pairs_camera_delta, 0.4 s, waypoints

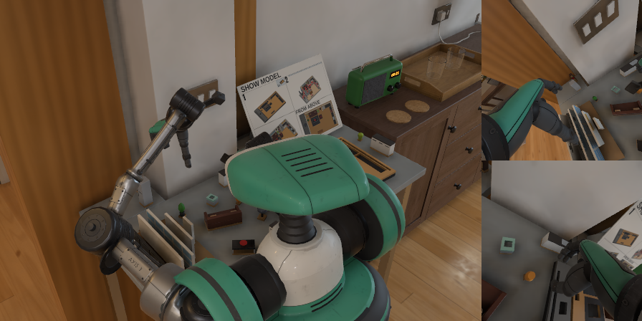R 17 54 1602, 10 78 62, -39 -54 75, 48, tips 15 15 124, 24 78 125, 6 79 125, -10 41 66, -21 39 59. L -171 -19 1285, 1 81 59, 63 45 -63, 96, tips 15 12 123, 24 -105 124, 6 -106 125, -10 -40 66, -21 -39 60. Base. Camera 1070, -1 -80 -59

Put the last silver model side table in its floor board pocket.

R: position x=-99 y=+32 z=-25 rotation rx=-3.0 ry=-25.4 rz=-13.8 grip=-1 thumb thumb_x=+0 thumb_y=+0 thumb_z=+0 index index_x=+0 index_y=+0 index_z=+0 middle middle_x=+0 middle_y=+0 middle_z=+0 ring ring_x=+0 ring_y=+0 ring_z=+0 little little_x=+0 little_y=+0 little_z=+0 | L: position x=+0 y=+0 z=+0 thumb thumb_x=+0 thumb_y=+0 thumb_z=+0 index index_x=+0 index_y=+0 index_z=+0 middle middle_x=+0 middle_y=+0 middle_z=+0 ring ring_x=+0 ring_y=+0 ring_z=+0 little little_x=+0 little_y=+0 little_z=+0 | base forward=+0 left=+0 turn_left=+0.0
